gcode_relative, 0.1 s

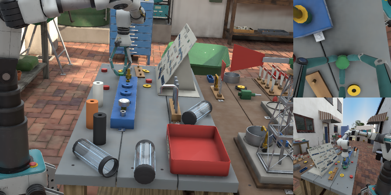R 552 -13 25, 0 0 -100, -34 94 0, 28, tips 0 -19 199, 17 11 199, -19 11 200. Base. Camera -60 -1663 574, 39 85 -36, 92 -40 6

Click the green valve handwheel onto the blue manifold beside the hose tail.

G91 G1 X0.0 Y0.0 Z7.9 A0.0 B0.0 C0.0 S13.3
M100 (thumb) 0.0 -1.0 0.0
